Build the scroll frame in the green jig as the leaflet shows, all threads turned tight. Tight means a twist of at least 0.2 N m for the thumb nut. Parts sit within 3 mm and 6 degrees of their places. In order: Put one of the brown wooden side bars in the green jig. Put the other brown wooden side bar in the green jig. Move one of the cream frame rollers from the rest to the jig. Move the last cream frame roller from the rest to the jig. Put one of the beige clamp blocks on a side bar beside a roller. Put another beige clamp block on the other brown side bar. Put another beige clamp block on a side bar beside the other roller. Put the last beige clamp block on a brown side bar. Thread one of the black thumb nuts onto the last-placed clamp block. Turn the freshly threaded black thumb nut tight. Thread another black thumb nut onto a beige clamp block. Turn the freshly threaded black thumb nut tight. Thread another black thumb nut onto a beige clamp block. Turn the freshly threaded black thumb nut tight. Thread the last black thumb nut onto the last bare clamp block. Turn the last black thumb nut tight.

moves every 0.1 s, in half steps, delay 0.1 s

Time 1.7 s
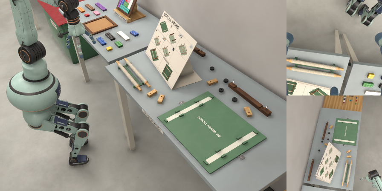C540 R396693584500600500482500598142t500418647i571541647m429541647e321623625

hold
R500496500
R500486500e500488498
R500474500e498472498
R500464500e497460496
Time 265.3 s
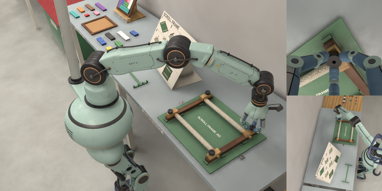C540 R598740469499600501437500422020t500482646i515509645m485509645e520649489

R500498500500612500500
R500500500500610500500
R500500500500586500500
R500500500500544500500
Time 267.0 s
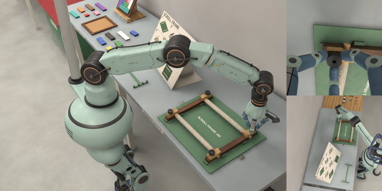C540 R599740469500600501402500481027t500478646i518511645m482510645e520649489

R500500500500390500500i502501501m498501501
R500500500500388500500i502501501m498501501
R500500500500388500500
R500500500500388498500
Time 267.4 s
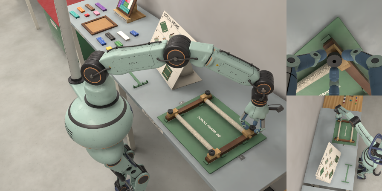C540 R598739469499600500448500415031t500476646i520512646m480512646e520649489

R500500500500390498500i501500500
R500500500500388500500
R500500500500388500500
R500500500500388500500
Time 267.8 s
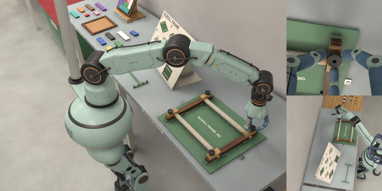C540 R599739469500600500528500404032t500476646i521512646m479512646e519648489

R500500500500390500500
R500500500500390500500
R500500500500390500500
R500500500500390500500
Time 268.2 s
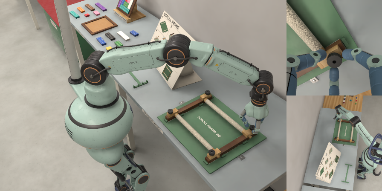C540 R599739469500600500590500456032t500476646i521512646m479512646e519648489

R500500500500388500500
R500500500500388500500
R500500500500388500500
R500500500500388500500
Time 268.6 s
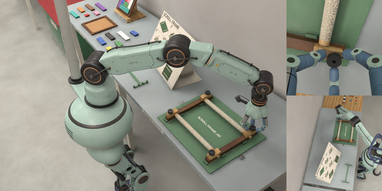C540 R599739469500600501593500536032t500476646i521512646m479512646e519648489

R500500500500390500500
R500500500500390500500
R500500500498390500500
R500500500498388500500
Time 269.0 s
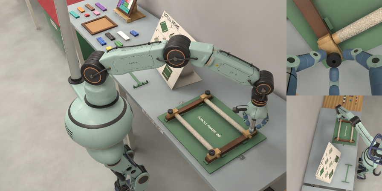C540 R599739469500600501537499593032t500476646i521512646m479512646e519649489

R500500500500388500500
R500500500500388500500
R500500500500390500500t500501500i497499499m503499499
R500500502500388500500t500505498i492496497m508496497
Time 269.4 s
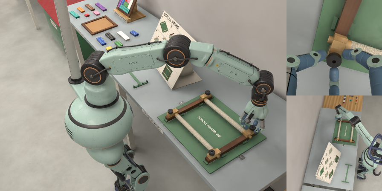C540 R599739469500600500456500590032t500476646i521512646m479512646e519649489

R500500500500412500500t500501500i497498499m503498499
R500500500500456500500t500505498i493496497m507496497
Rt500499501i501500501m499500501
Rt500498501i503501502m497502502
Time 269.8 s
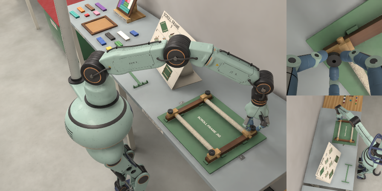C540 R599739469500600500413500549024t500479645i517510645m483509645e520649489

Rt500500501i500499500m501500500
Rt500506498i493495497m508496497
Rt500511496i486492493m514492493
Rt500510496
R500498500500524500500m512493494
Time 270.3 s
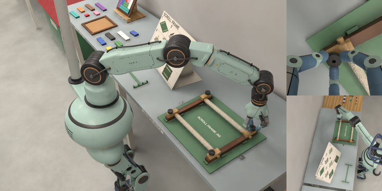C540 R598739469500600500413500549021t500481645i516509645m484509645e520649489

R500498500500568500500
R500500500500600500500
R500500500500610500500i488494494
R500500500500612500500
